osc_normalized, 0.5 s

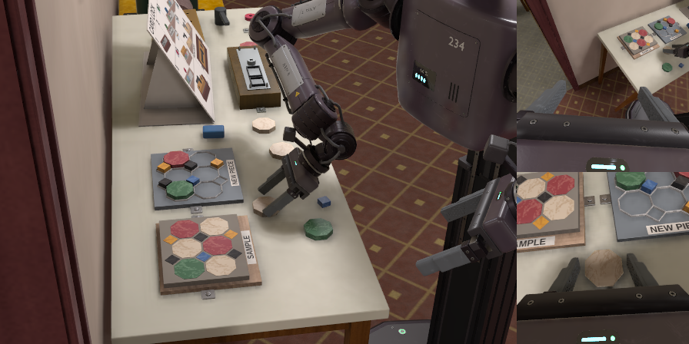R 358 -236 876, 65 -33 -68, -45 -89 0, 71. L 496 371 1248, 37 -64 -68, -86 -51 1, 110. Base. Camera 1148 917 1920, -46 -68 -57, -83 55 0

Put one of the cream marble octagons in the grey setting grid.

[0.003, 0.003, -0.014, -0.003, -0.001, -0.013, 0.11, 0.000, 0.000, 0.000, 0.000, 0.000, 0.000, -1.00, 0.000, 0.000, 0.000]
